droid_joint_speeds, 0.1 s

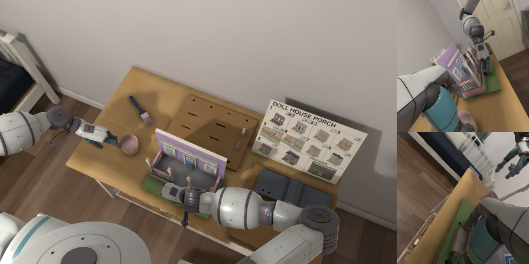R joints 79 42 -113 126 24 -40 25, 411 15 35, 23 -4 -97, 15 99 0, 35, tips 21 19 153, 21 94 155, 9 55 79. L joints 98 83 -114 110 139 -42 -85, 489 348 174, 6 -25 -97, -22 94 -26, 46, tips 21 -12 153, 21 -103 154, 9 -54 93. Torso joints 554. Base. Camera 79 -208 1441, 42 15 -89, 32 -95 0

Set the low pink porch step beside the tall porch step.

[0.00, 0.00, 0.00, 0.00, 0.00, 0.00, 0.00, 0.70, 0.000, 0.000, 0.000, 0.000, 0.000, 0.000, 0.000, 0.000, 0.000, 0.00, 0.00, 0.00, 0.00, 0.00, 0.00, 0.00, 0.61, 0.000, 0.000, 0.000, 0.000, 0.000, 0.000, 0.000, 0.000, 0.000, 0.000, 0.000, 0.000, 0.00]
